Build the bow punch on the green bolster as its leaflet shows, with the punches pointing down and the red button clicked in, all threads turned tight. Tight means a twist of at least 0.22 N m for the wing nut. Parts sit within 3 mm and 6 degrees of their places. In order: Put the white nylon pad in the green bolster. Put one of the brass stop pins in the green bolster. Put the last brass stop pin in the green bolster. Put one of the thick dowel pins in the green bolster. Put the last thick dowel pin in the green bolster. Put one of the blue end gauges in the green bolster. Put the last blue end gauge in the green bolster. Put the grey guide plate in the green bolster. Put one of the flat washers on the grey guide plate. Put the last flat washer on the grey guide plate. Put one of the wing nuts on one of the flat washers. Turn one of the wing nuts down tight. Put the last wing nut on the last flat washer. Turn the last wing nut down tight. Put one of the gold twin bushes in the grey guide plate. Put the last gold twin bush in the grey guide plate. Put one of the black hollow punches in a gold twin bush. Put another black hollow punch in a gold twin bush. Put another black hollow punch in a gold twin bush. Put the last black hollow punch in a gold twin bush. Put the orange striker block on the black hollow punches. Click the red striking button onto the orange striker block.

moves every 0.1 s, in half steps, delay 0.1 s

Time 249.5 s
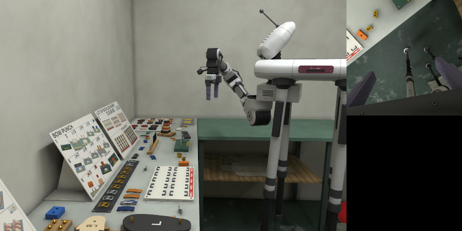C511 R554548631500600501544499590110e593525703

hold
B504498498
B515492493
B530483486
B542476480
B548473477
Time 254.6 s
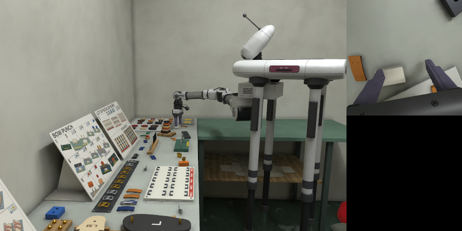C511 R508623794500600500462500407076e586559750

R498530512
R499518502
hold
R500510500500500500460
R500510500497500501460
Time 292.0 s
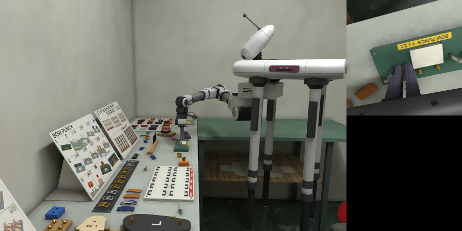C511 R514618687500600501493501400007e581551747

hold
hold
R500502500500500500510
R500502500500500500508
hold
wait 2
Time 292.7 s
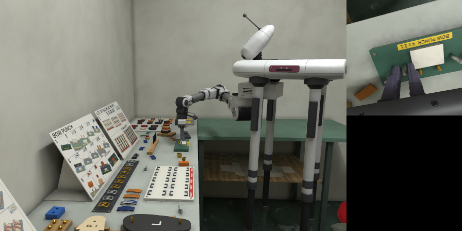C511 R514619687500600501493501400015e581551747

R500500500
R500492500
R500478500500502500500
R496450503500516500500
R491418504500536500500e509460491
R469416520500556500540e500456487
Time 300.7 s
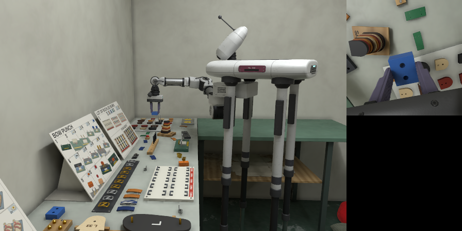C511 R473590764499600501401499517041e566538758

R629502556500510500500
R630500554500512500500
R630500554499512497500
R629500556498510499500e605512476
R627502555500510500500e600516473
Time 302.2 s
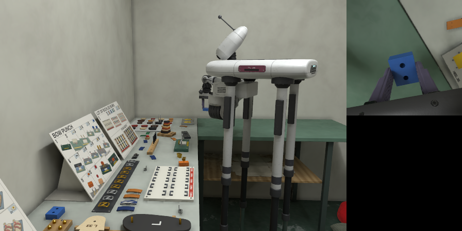C511 R572590806499600500410499544041e630544737

R627500555501512498500
R625504554501510498500
R618512550501510498500
R584536537501508498500
R549556523
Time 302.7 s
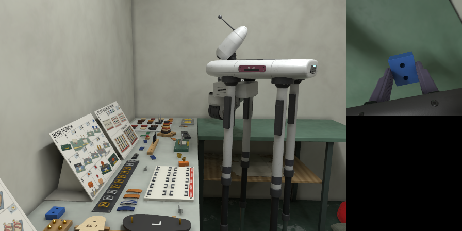C511 R603592820500600500415500553041e633547736

R520556510
R505538503
R498518499
hold
R500500500
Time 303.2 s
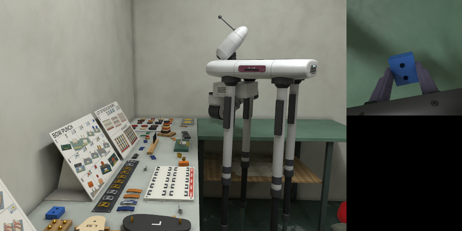C511 R607602822501600501416500553041e634551736

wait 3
B499501501
B499504503
B498508506
B497512509
B495517512
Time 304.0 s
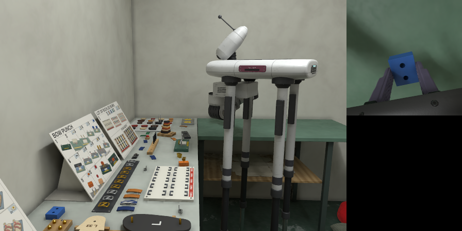C511 R604602820501600501415500553041e632551733

B495521516
B494525519
B493529521
B491532523
B491535526
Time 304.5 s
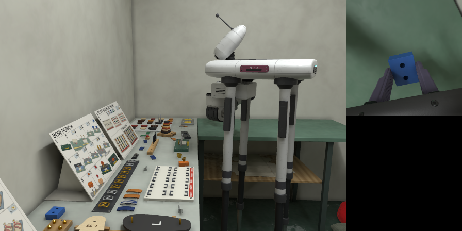C511 R591602808501600501412500548041e624551724

B490538529
B489540530
B488542531
B488544533
B488545534
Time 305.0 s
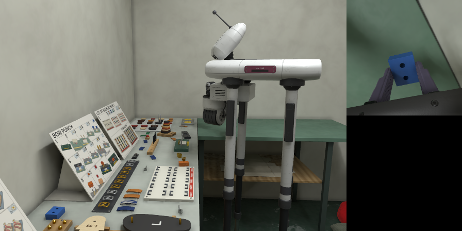C511 R567602782500600501407500538041e607551699

B488546534
B488546534
B488546535
B488545535
B488545534
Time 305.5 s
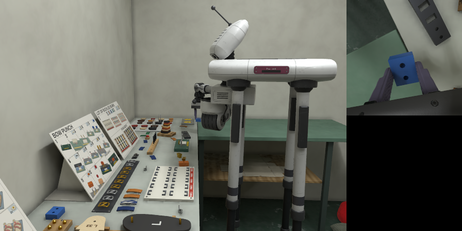C511 R545602753500600501404500527041e596551679

B488543532
B489542531
B489539529
B490537528
B491534526
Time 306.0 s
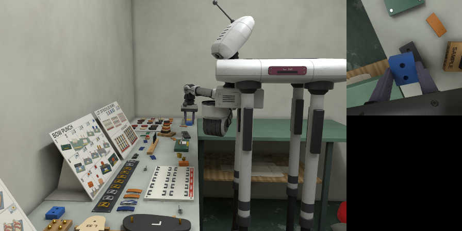C511 R525602719500600501401500515041e584551649

B492531523
B493528520
B494524518
B495520515
B496515512
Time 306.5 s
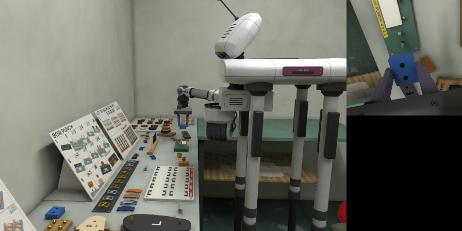C511 R516602699500600501400500508041e580551635

B497511508
B499507505
hold
hold
hold
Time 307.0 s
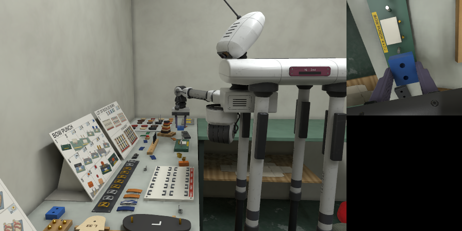C511 R513602691500600501400500505041e579551629

hold
hold
hold
R500502500
R505512496500502500500
R509524491499504502500
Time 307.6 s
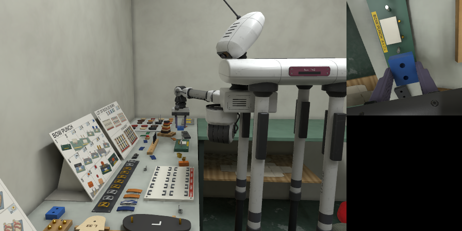C511 R513602691500600501400500505041e579551629

R508528493
R504524497
R501514498
R501506498
hold
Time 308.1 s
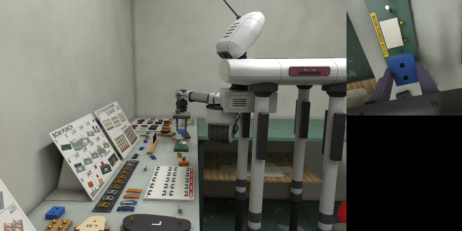C511 R514607690499600500400499507041e582554629

hold
hold
R504502497
R508504497
R507506499
R503508499
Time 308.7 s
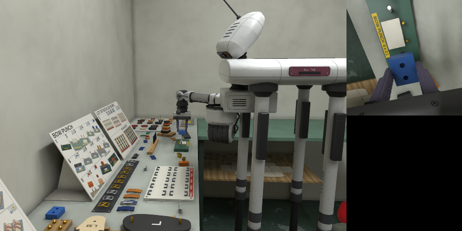C511 R515608689499600500400499507041e583554629

R498510499
R500512500
R500512500
R500510500
R500510500
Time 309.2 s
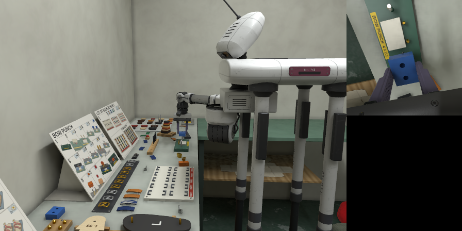C511 R515611689499600500400499507041e583556629

R500510500
R500512500
R500510500
R500510500
R500510500
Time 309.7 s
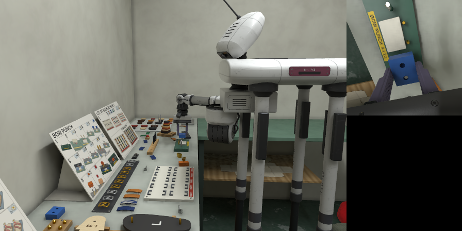C511 R515614689499600500400499507041e583557629

R500512500
R500512500
R500512500
R500510500
R500510500
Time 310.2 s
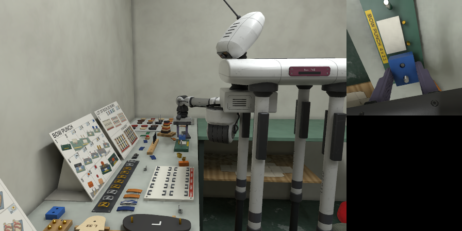C511 R515617689500600500400499507041e583558629

R500510500
R500512500
R500510500
R500510500
R500510500
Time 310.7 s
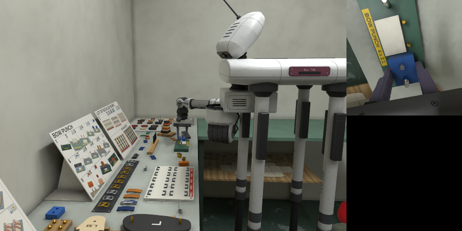C511 R515620689499600500400499507041e583560629

hold
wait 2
R500504500500500500510
R500504500500500500509
hold
hold
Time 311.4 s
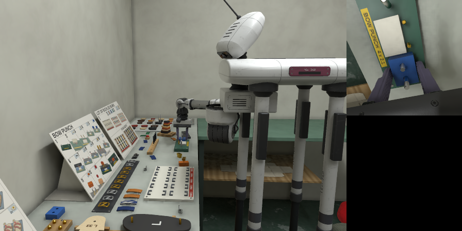C511 R515621689500600500400500507051e583560629

R500496500
R500484500500496500500
R498468495500488500520
R486452470500464500500
R475446440500440500500
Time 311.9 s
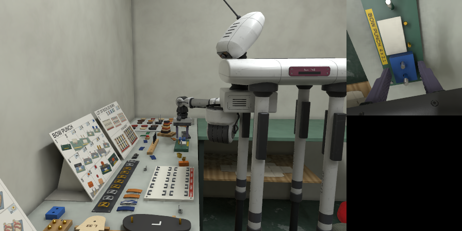C511 R514615687500600500400500495050e584557629

R460464407500426500500
R452486385500424500500
R447498373500422500500
R448500371498424499500
R448500371497424501500
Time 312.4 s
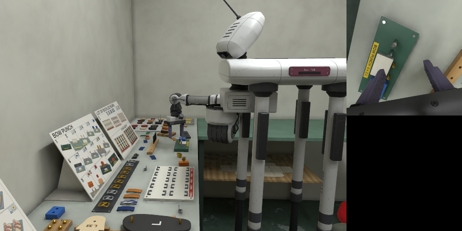C511 R503610659500600501425501434070e587554627

R445500372497424501500
R445502372497424501500e473510513
R445502372498424499500e457512518
R447500373498424499500
R447500373499424502500
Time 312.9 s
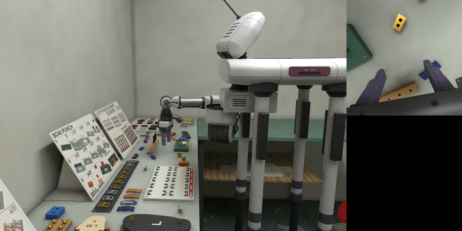C511 R490611629500600500476500403070e582555629

R447500373499424502500
R447500373498424499500
R447500373498424499500
R448500374497424501500
R448500374499426502500
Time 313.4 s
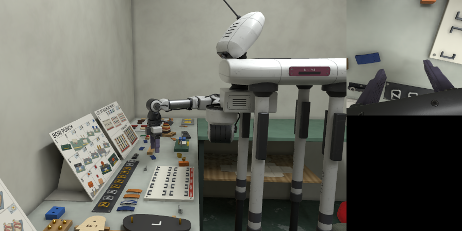C511 R477611597501600500543500410070e561555634

R448500374500426500500
R446500375500424500500
R446500375497424501500
R447500376497424501500
R448502374499426502500
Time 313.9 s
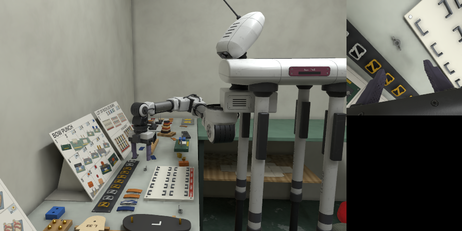C511 R462610561501600500593499463070e522555628

R448502374500426500500
R446500375500424500500
R446500375499424502500
R447500376499424502500
R447500376499426502500
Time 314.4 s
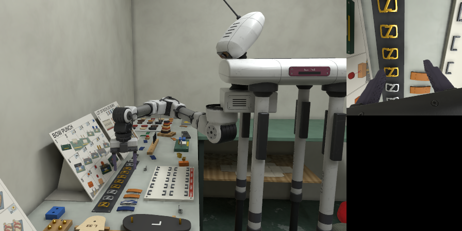C511 R448611528501600501595499530070e490556607

R446500375499426502500
R446500375497424501500
R446500375497424501500
R445502377499424502500
R443502376499424502500
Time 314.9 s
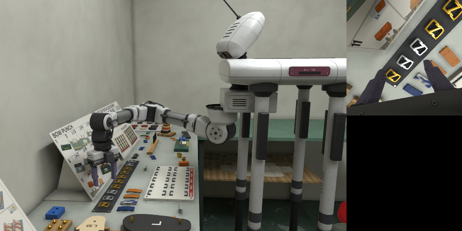C511 R435611496501600501555499583070e470559578

R438500380499422502500
R426500391499426502500
R404500425498450504500
R385502461499478502500
R389510492
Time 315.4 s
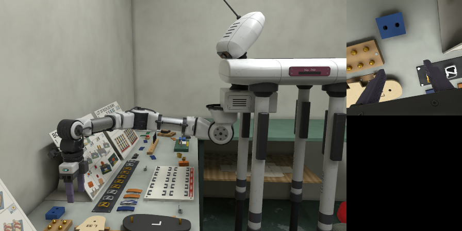C511 R414611472501600501507499600070e464560546

R412518504
R445524510500502504500
R476522508
R490516506
hold
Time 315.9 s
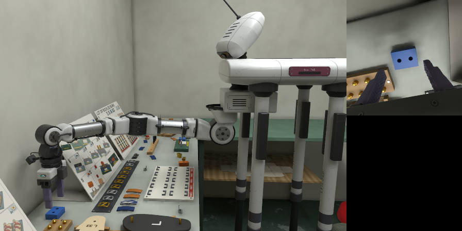C511 R402616472500600501507499600070e464563537

R498502504500500500500
hold
hold
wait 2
R500510500500502500500
R497520501500504500500
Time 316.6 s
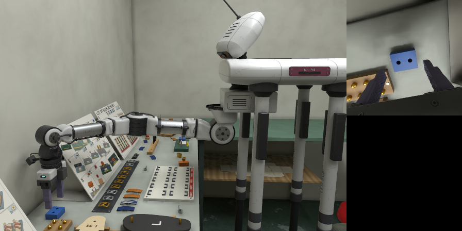C511 R402616473500600501507499600070e464564538

R497536501500506500500
R497542501497506501500
R497538501
R499524502500502500500
R500510500
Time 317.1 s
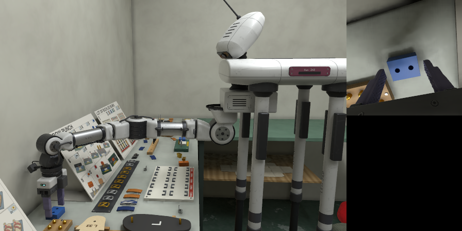C511 R401625473500600500511500599070e463568539

hold
hold
R500500500500500500460
R500500500500500500460
R500500500500500500460
R500500500500500500460
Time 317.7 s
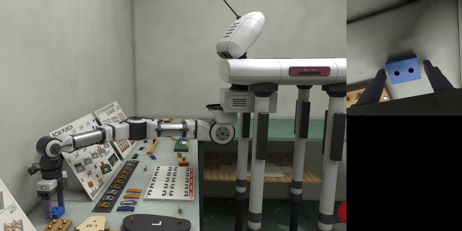C511 R401625473500600500511500599055e463568538

R500500500500500500490
R500500500500500500490
R500500500500500500490
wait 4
R500484500
R501464498
R508430497
R526410498
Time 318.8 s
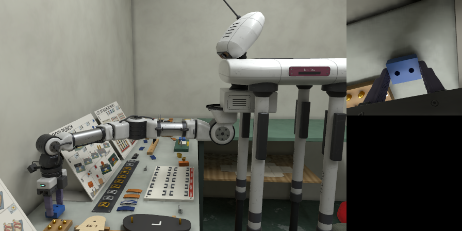C511 R401621473500600500511500599053e464564539

R567424497
R606458504
R618484532501498498500e507494603
R610492566
R589494598
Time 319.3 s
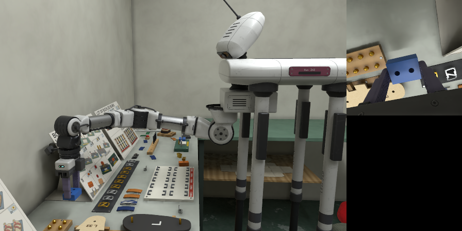C511 R422607476498600501510500599053e465559559

R570494617499498497500
R558494627
R558494627
R558494627
R558494627502498496500
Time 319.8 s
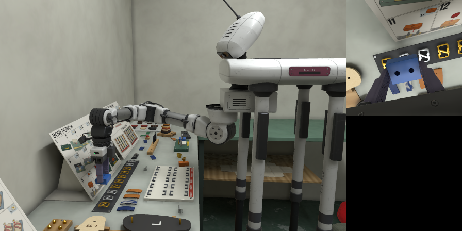C511 R440606506499600500509500600053e477558592

R558494627
R556494626501498498500
R558494627
R557494629498498499500e621490592
R555494628e630488584
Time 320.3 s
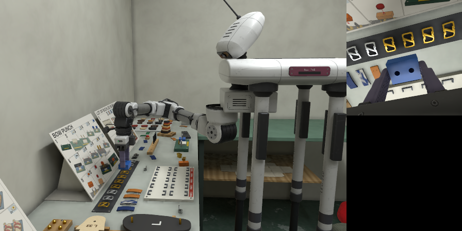C511 R453604536499600501508499600053e496560614

R556492626501498498500e629496569
R555494623e628512558
R554494621501498498500e637486544
R547494605500498500500e626484532
R539494586e596496519
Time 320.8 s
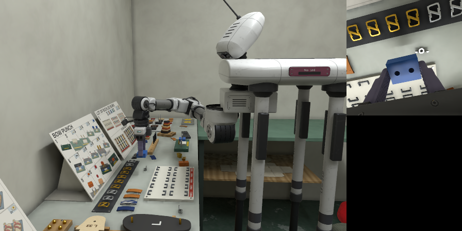C511 R468602571500600501506499600053e536557632

R526498559e562508510
R515500537
R507500517
hold
hold
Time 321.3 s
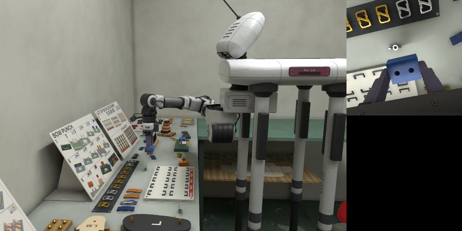C511 R473602582500600501506499600053e545558634

hold
B500499500
B498495500
B496490500
B493485499
B492480499
